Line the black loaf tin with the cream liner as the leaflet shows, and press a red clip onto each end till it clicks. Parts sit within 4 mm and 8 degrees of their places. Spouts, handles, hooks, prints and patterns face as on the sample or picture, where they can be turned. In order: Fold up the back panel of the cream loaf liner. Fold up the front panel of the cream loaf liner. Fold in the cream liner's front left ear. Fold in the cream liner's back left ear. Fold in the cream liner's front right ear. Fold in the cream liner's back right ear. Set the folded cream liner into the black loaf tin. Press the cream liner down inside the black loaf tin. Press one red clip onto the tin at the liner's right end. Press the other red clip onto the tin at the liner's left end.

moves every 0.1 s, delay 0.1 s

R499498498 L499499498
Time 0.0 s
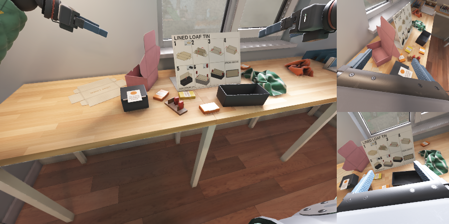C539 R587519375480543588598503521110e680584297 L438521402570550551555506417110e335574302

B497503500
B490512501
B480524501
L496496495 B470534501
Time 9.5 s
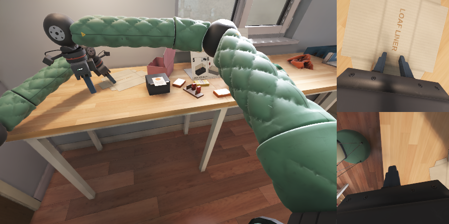C539 R425571372507600502453502588000e547523381 L414599450533590528564500423035e355578319

R502503498 L496506489
R502507498 L492506479499501501500
R501510499 L488506472499502500500
R501512500 L485506467499502500500
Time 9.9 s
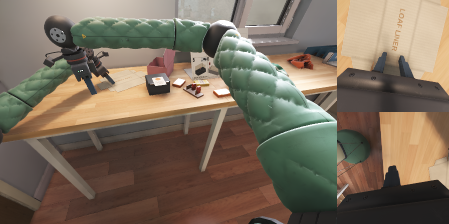C539 R425573371507600502453502588000e547524381 L412599446533590527564500423035e351579316

R501513499 L485506465499502501500
R501513499 L486506464499502501500
R502513499 L485505464499502501500
R501513500 L485505464499502501500e482511474
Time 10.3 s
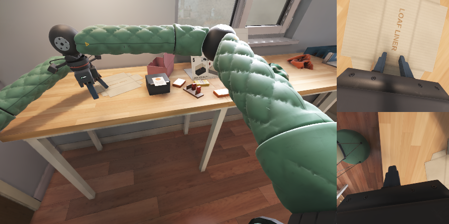C539 R425578371507600502453502588000e547527381 L407599435534590527562500421035e342581305

R501513500 L485505464499502501500
R501513499 L485505464499502501500
R502513499 L484505464499502501500
R501514499 L485505464499503501500
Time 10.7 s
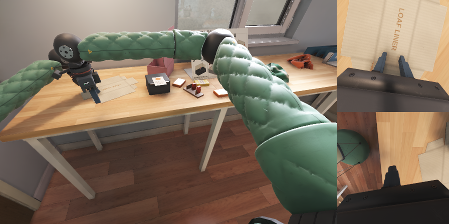C539 R425584372507600502453502588000e547530382 L400599419534590526560500420035e333582293

R501514500 L485505464
R501513499 L486505464500502501500
R501512500 L485504464499502501500
R501513499 L485504465499502501500
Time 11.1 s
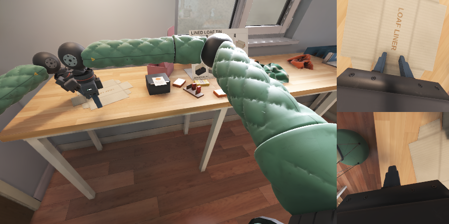C539 R426591372507600502453502588000e547534383 L393599406535590525558500418035e325582281

R501513500 L486504468499502501500
R501511499 L490504475
R501509500 L494504483499502500500
R501506500 L499505491
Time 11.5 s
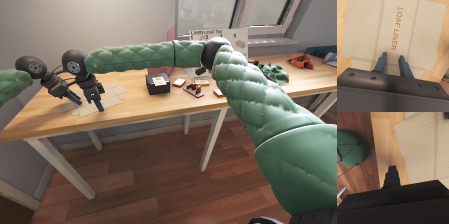C539 R426596372507600502453502588000e547537383 L388599394535591524556500417035e319581269

R501503500 L500506496
hold
R501499499
hold
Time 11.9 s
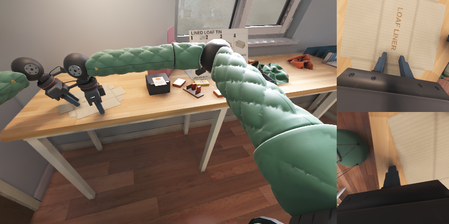C539 R425598372507600502453502588000e547538383 L387599392536590524555500416035e319582267

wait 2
R501504504500498500500
R501508509500497500500
R500508510
R498502507501499500500
